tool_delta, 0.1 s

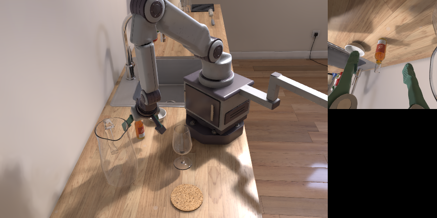R -120 602 785, -26 82 52, -90 -1 -43, 100. Camera 718, -4 58 82, 100 6 0

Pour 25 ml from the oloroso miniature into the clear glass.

R500496538500500500500
